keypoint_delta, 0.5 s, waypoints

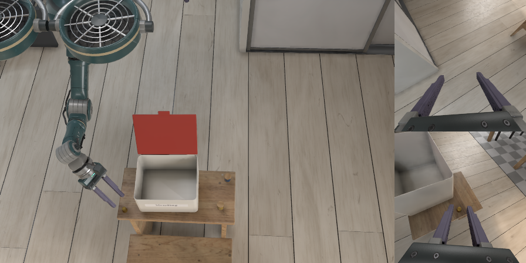R -317 1324 498, 51 77 -37, -54 -4 -84, 32. L -79 1366 1470, 44 84 -31, -50 -5 -87, 80. Camera 1906, -3 87 49, 100 4 0

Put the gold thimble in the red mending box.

R517560485496504509495508509 L500500500
